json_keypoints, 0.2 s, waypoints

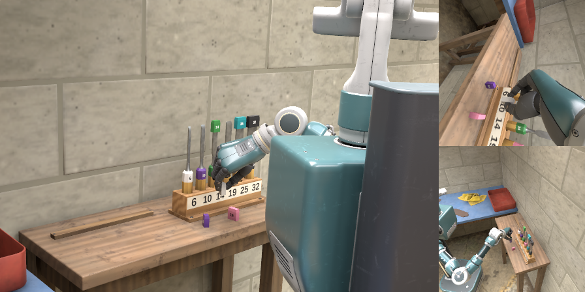R 570 68 97, 55 17 -82, -29 96 1, 1, tips 15 35 124, 16 58 125, 6 44 68, -10 40 60, -21 40 54. Base. Camera -673 382 502, 94 -23 -24, -22 -97 5
{"arm": {"points": [503.4, 46.8, 194.5, 572.7, 57.6, 96.5, 566.6, 77.8, 96.7], "thumb": [15.1, 35.2, 124.1], "index": [16.0, 58.1, 125.2], "middle": [6.3, 44.4, 68.4], "ring": [-9.7, 40.4, 60.1], "little": [-21.4, 40.0, 54.4]}, "base": [0.0, 0.0, 0.000]}

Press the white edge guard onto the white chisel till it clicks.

{"arm": {"points": [500.3, 70.7, 257.1, 571.5, 64.3, 160.2, 570.9, 84.3, 160.6], "thumb": [15.7, 41.3, 122.5], "index": [16.6, 52.0, 123.0], "middle": [6.3, 44.4, 65.4], "ring": [-9.7, 41.4, 58.1], "little": [-21.4, 41.0, 52.4]}}
